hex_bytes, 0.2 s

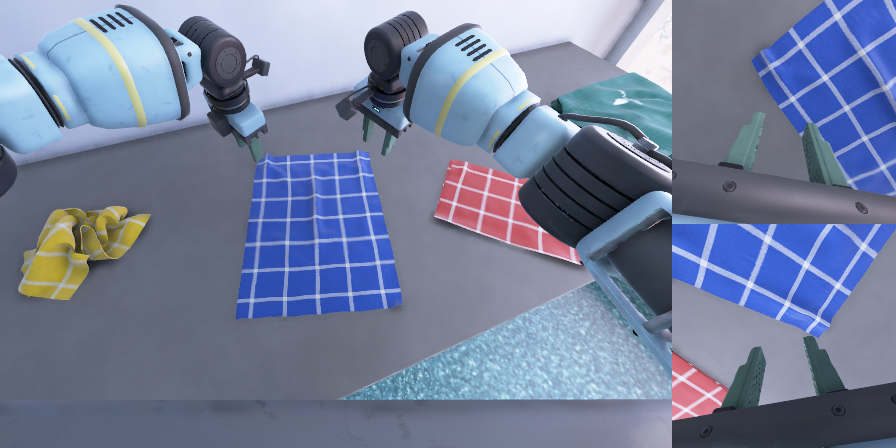R 86 405 499, -1 98 19, -71 -14 69, 40. L -177 407 483, -1 98 18, 70 14 -70, 40. Base. Head 0 54. Camera 1265, 0 81 58, 100 0 0

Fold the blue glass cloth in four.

85C77980885D83A99DA1F78D8788107AE7D699BA1E800800800800800
